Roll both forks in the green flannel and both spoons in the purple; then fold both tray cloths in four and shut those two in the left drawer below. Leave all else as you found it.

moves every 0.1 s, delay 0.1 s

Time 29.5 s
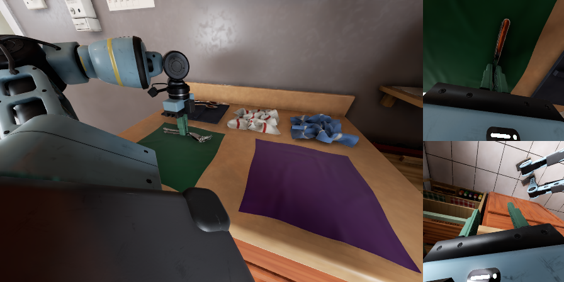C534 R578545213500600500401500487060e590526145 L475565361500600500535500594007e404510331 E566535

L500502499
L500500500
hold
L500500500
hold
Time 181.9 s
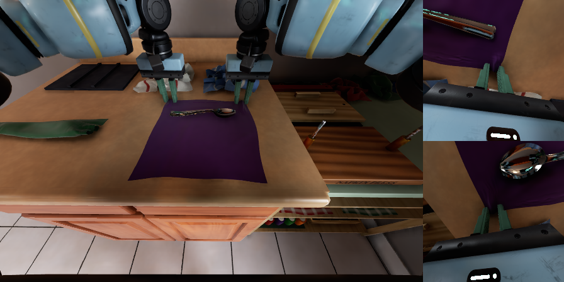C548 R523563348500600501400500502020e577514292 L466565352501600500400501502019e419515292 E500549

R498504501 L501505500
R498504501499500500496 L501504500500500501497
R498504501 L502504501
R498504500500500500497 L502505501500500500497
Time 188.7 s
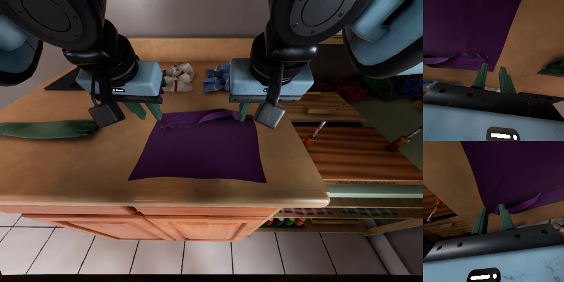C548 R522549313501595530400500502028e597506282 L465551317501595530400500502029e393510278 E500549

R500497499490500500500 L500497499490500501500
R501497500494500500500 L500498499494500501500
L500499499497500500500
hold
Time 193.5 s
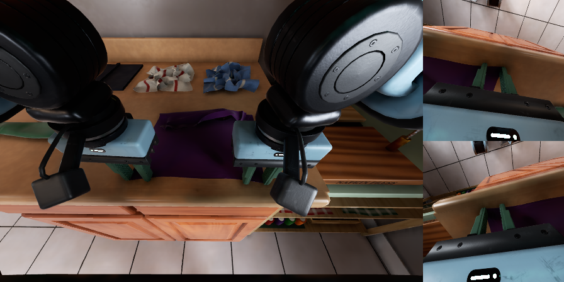C548 R521563282500600501400499502028e599511283 L465564285500600501400500502029e389514277 E500549

L499503500
hold
hold
R500503500500500500495 L500503500500500500496
R499503500 L501503500
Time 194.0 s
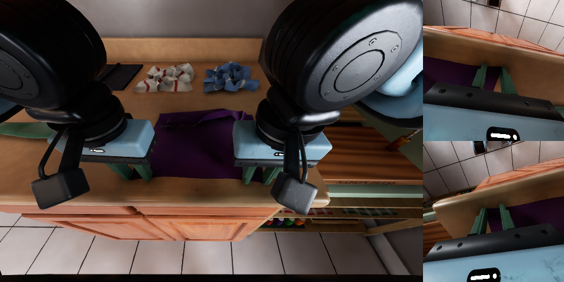C548 R522563282499600500400499502028e599511283 L465564285501600501400501502029e389514277 E500549

R499503500499500500493 L501503500500500501495
R498503500 L501503500
R498503500500500500497 L501503501499500501496
R498503500
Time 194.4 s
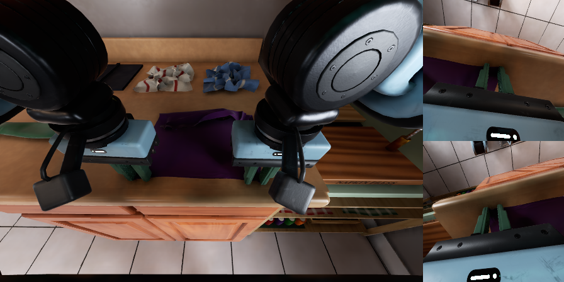C548 R521563282499600500400499502016e598511284 L466564285501600501400501502017e390514278 E500549

R498503500500500500495 L501503500500500501495
hold
R498502500499500500497 L501503500500500501497
R498503500 L502503500
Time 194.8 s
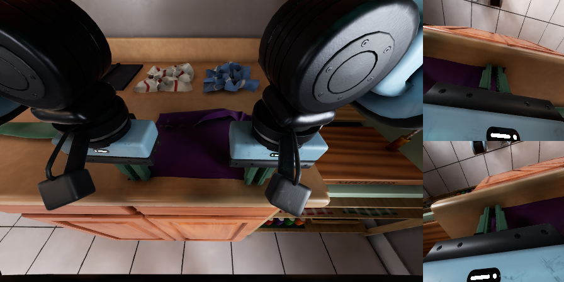C548 R520563282499600501400499502007e598510284 L466564285501600501400501502007e390514278 E500549

R498503501500500500497 L501502501499500500497
R498503501 L502503501
R498503500
R498502500 L501503500500500501500
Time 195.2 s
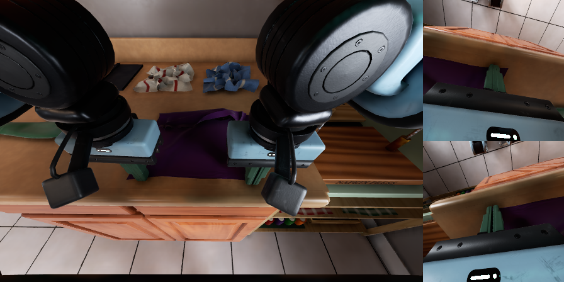C548 R519563282499600501400499502002e597510284 L467564285501600500400501502000e391514279 E500549

L501502500
R499503500
L501503501
hold
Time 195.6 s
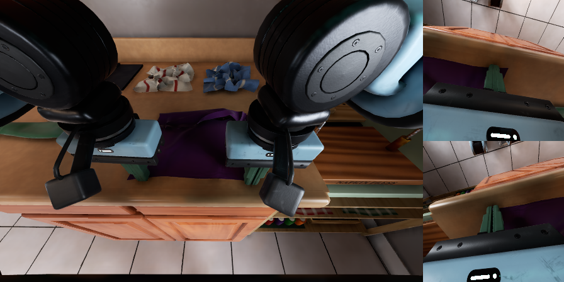C548 R519563282500600501400500502002e597510284 L467564285500600500400500502000e392514279 E500549

hold
R500503500499500500500
L500500501500500500507
hold
L499500501500500500514
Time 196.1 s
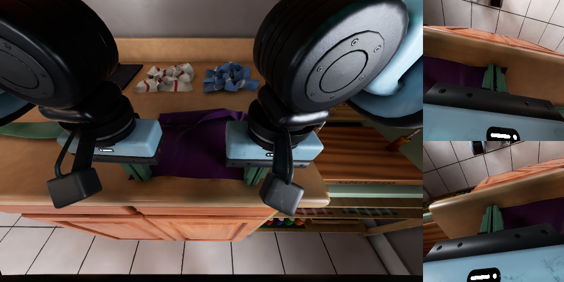C548 R519563281500600500400500502002e597510284 L467564285500600500400500502004e392513279 E500549

L498499501
L498498502499501500513
L497499503
L497500503500500500500
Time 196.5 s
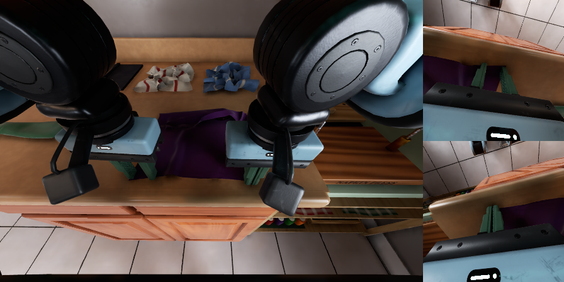C548 R519563281499600500400499502002e597510284 L466563285500600500400500503031e391514279 E500549

L498502502
L499502501
hold
L500501500
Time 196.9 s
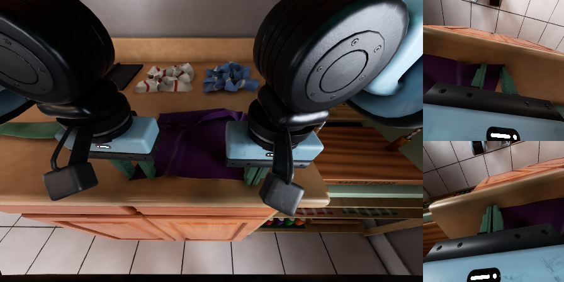C548 R519563281500600500400500502002e597510284 L466564286500600500400500502031e390514278 E500549

hold
hold
hold
L500502500
hold
L500503500
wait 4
L500503500500500500495
hold
L501503500499500501495
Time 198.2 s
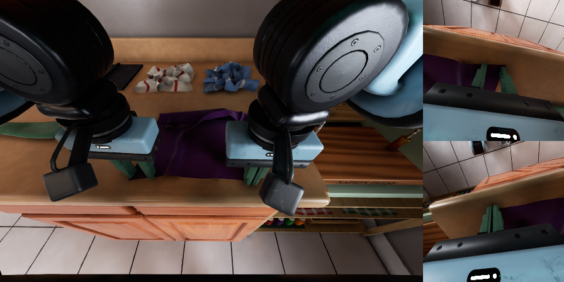C548 R519563281499600500400499502002e597510284 L466564286501600501400501502026e390514278 E500549

hold
L502504500500500501496
L502504500500500500497
L502503501500500500496
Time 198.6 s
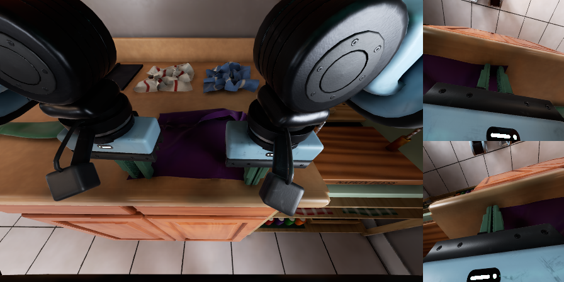C548 R519563282500600500400500502002e597510284 L467564286500600500400500502016e391514279 E500549

hold
L502503500500500501497
hold
L502503500499500500497
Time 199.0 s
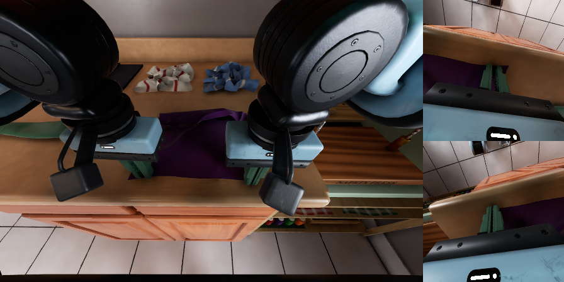C548 R519563281500600500400500502002e597510284 L468564286500600501400500502009e392514279 E500549

L502504500
L502503500
hold
L502503501
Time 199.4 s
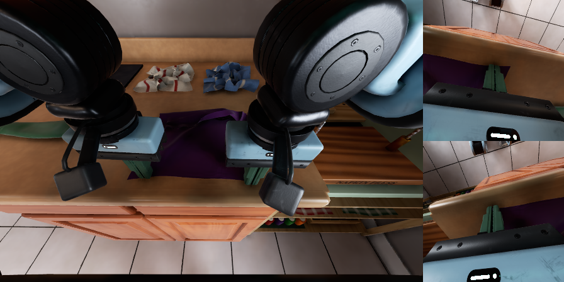C548 R519563281500600500400500502002e597510284 L468564286501600500400501502001e393514280 E500549

hold
L501504500
hold
hold
L499500500500500500506
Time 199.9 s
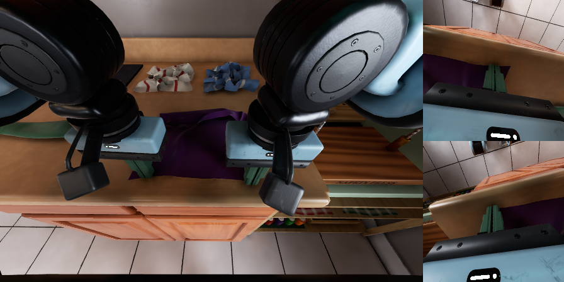C548 R519563282500600500400500502002e597510284 L469564286500600500400500502001e393514280 E500549

L498500500500500501516
L497500500
L496499500500501501515
L494499500
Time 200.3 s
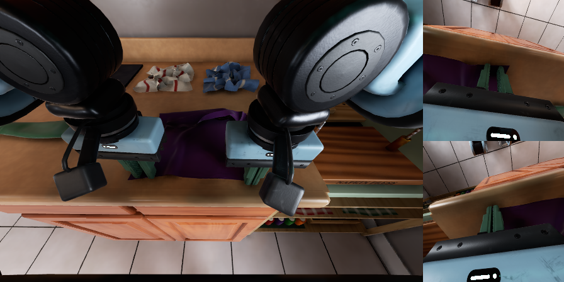C548 R519563281499600500400499502002e597510284 L467563286499600500400499503031e392514279 E500549

L494499500500500500500
L496501500
L497502500
hold
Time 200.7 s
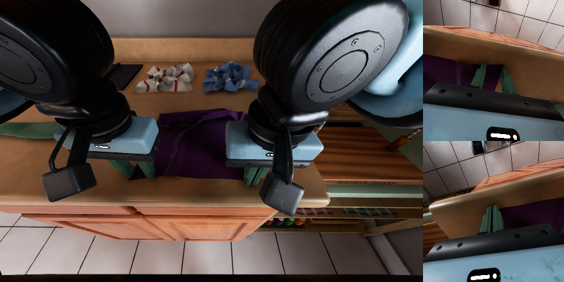C548 R519563281499600500400499502002e597510284 L465563286499600500400499503031e390514278 E500549

hold
hold
hold
hold
L500502501
hold
L500503500
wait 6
L500504501
L500503501499500499500
hold
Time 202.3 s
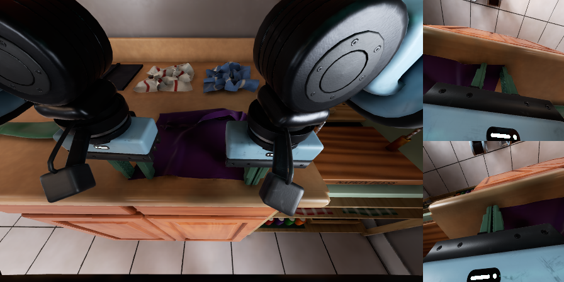C548 R519563282499600500400499502002e597510284 L465564286500600500400500503031e390515278 E500549

L500503500500500500500
hold
hold
hold
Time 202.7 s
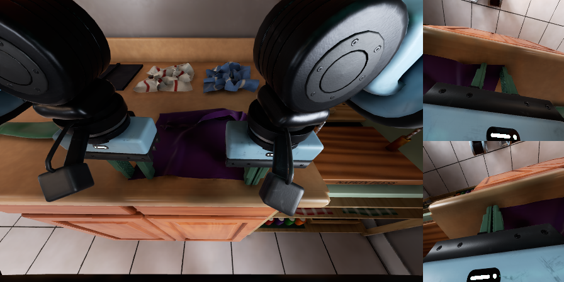C548 R519563281499600500400499502002e597510284 L465564286501600500400501503031e389515278 E500549

L500503500500500500500
L501504500500500499500
hold
L500503500
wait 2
L500503500499500500500
L500503500499500499500
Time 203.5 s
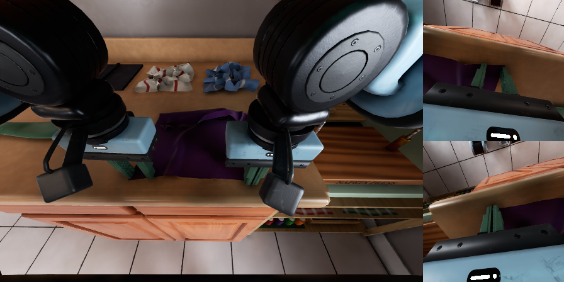C548 R519563281499600500400499502002e597510284 L465564286502600500400502503031e389516278 E500549

hold
hold
hold
hold
L501503500500500500495
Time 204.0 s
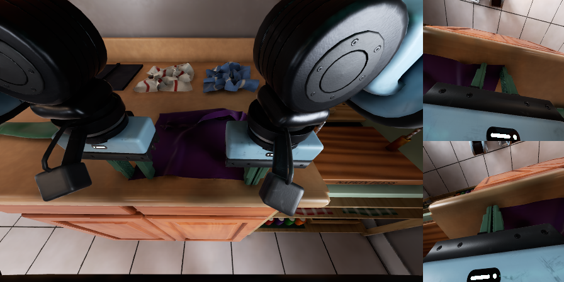C548 R519563281499600500400499502002e597510284 L465564286503600500400503502031e389516278 E500549

hold
hold
hold
L500503500500500500495
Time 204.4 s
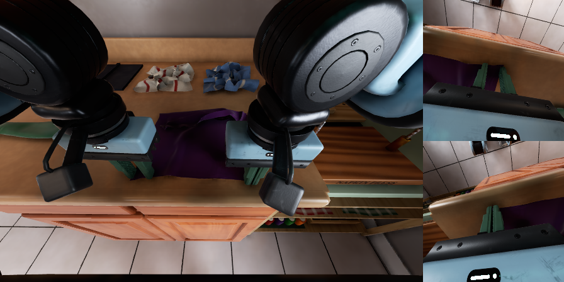C548 R519563281499600500400499502002e597510284 L466564286503600500400503502026e389516278 E500549

L501503500
L501503501500500500496
L502503501
L502503500499500500495
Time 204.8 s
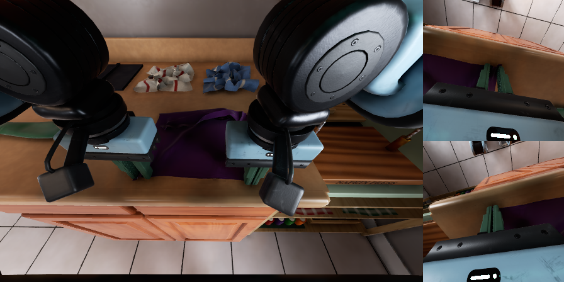C548 R519563282499600500400499502002e597510284 L466564286503600500400503502018e389516278 E500549

L502504500
L501503500500500500497
L502503500
L502503500500500500497
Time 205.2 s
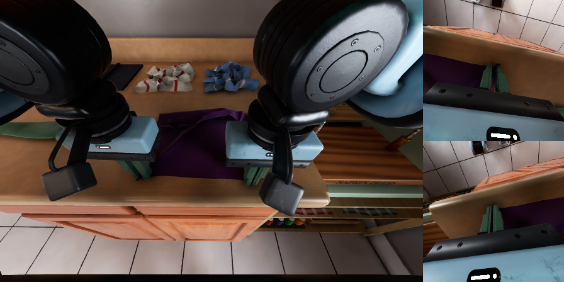C548 R519563281499600500400499502002e597510284 L467564286503600500400503502009e390515278 E500549

L502503500
L502503501
L502503501
L502503500
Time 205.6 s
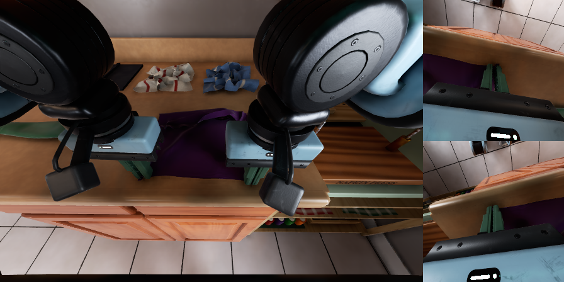C548 R519563282500600500400500502002e597510284 L467564286503600500400503502007e391515279 E500549

L502503500
L502503500
hold
hold
R499498502 L501499501
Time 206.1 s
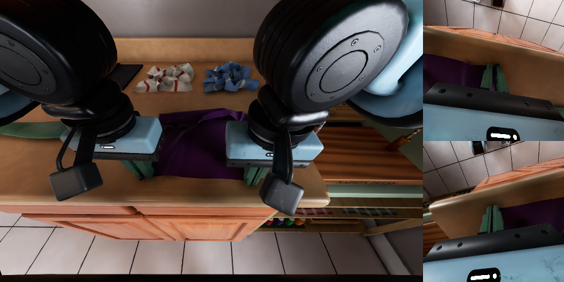C548 R519563281500600500400500502002e597510284 L468564286503600500400503502007e391515279 E500549

R499493503 L501494503
R500486506 L501487506500500501500
R500482508499501499500 L501482507500500502500
R500481511 L501481510499500502500
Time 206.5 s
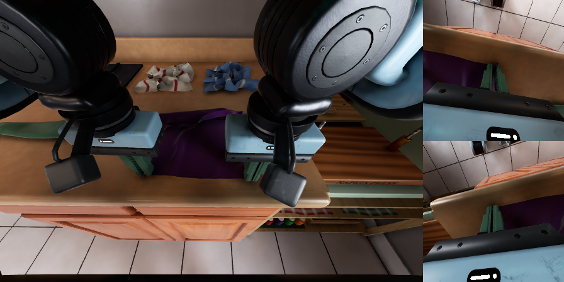C548 R519559283500600500400500502002e596509284 L468560288502600500400502502007e393513279 E500549

R500481514498500500500 L501481513498500501500
R500481517 L501482515498500500500
R500482518498500500500 L501482517498500500500
R500483519498500500500 L501483518498500500500
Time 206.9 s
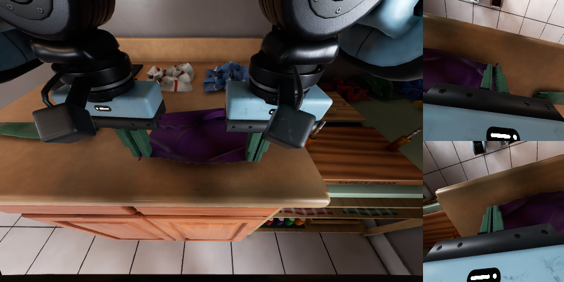C548 R519551290500600497400500502002e595507284 L468552293501600497400501502007e395511280 E500549

R500485520498500500500 L501484519498500500500
R500487521498500500500 L501486520498500500500
R501489523e493496501 L501489521e509494503
R501491524499500500500 L501491522499500500500
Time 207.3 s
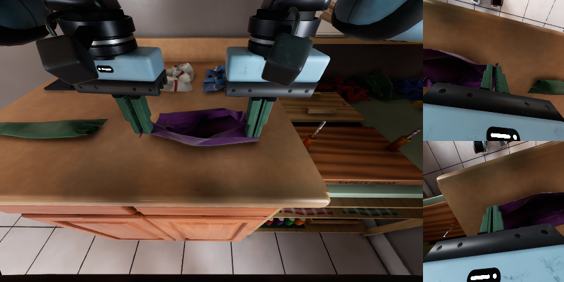C548 R519544298500600493400500502002e592506284 L469545302501600494400501502007e399509282 E500549

R500492524 L501491523499500500500
R500493525499500500500 L501493523
R501494525 L501494523499500500500
R501496525499500500500 L501495523
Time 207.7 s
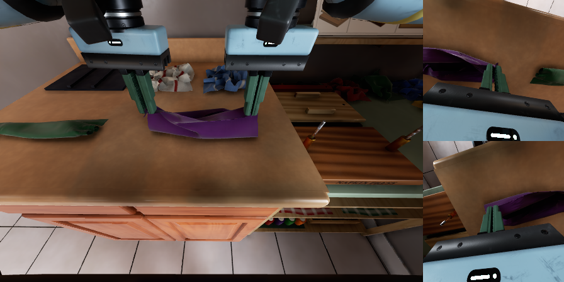C548 R519541309500600492400500502002e588506286 L469542312501600492400501502007e404508284 E500549

R501498525 L501497524499500500500
R500501525 L501500524
R500504525 L501504524
R500506525e488502504 L501506523e512501505
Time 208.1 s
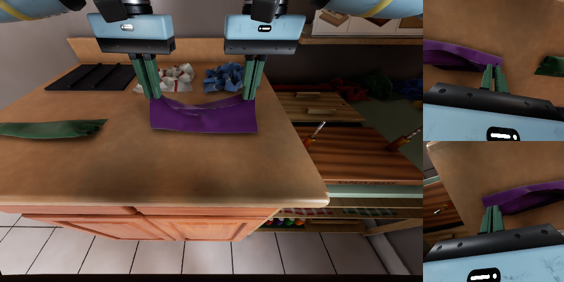C548 R519541320500600491400500502002e583508288 L469541322501600491400501502007e410510287 E500549

R501507525e488502504 L501507523e512501505
R501508525e487504504 L501507523e512502506
R500510525 L501509523
R500512524 L501511523
